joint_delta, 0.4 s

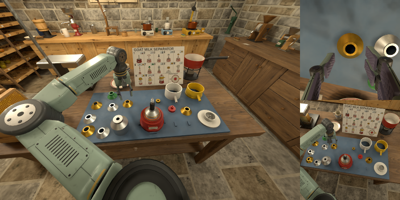R joints -62 101 80 98 77 98 127, 723 106 101, 0 0 -100, -27 96 0, 56. Torso joints 617. Base. Head -5 45. Camera 237 -7 529, 70 -6 -71, -9 -100 0

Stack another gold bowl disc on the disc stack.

R501493508504508492498500
